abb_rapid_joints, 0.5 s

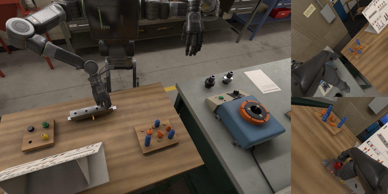R joints 95 28 -124 114 -145 49 -91, 424 -47 899, 0 0 -100, 90 44 0, 23, tips 15 28 125, 24 67 126, 6 66 126, -10 40 66, -21 39 60. L joints 105 86 -65 128 91 -93 41, 335 351 1223, 0 0 -100, -100 0 0, 96, tips 15 12 123, 21 -106 124, 4 -106 125, -13 -107 122, -28 -104 102. Torso joints 362. Base. Camera 967 97 1640, -62 9 -78, 7 100 6
T_ROB_R: MoveAbsJ [94.6,28.3,-124.5,114.4,-145.4,48.9,-91.2], vmax, fine, tool0;
T_ROB_R: g_MoveTo 23.1;
T_ROB_R: Set_thumb [14.6,28.3,125.1];
T_ROB_R: Set_index [23.8,66.9,125.7];
T_ROB_R: Set_middle [6.4,65.9,126.0];
T_ROB_R: Set_ring [-10.1,39.8,66.0];
T_ROB_R: Set_little [-21.2,38.7,59.7];
T_ROB_L: MoveAbsJ [105.0,86.2,-65.0,127.7,90.5,-93.1,41.2], vmax, fine, tool0;
T_ROB_L: g_MoveTo 96.0;
T_ROB_L: Set_thumb [15.0,12.0,123.1];
T_ROB_L: Set_index [21.1,-105.6,124.2];
T_ROB_L: Set_middle [4.0,-106.2,125.3];
T_ROB_L: Set_ring [-12.5,-106.9,121.5];
T_ROB_L: Set_little [-28.1,-104.4,102.2];
Set_torso [361.5];
Set_base [0.0,0.0,0.0];

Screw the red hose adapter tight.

T_ROB_R: MoveAbsJ [87.3,19.6,-115.3,111.7,-138.5,81.5,-62.1], vmax, fine, tool0;
T_ROB_R: g_MoveTo 4.7;
T_ROB_R: Set_thumb [16.9,48.4,118.2];
T_ROB_R: Set_index [22.6,54.0,121.9];
T_ROB_R: Set_middle [5.7,56.4,121.6];
T_ROB_R: Set_ring [-10.0,39.7,61.0];
T_ROB_R: Set_little [-20.2,39.3,55.9];
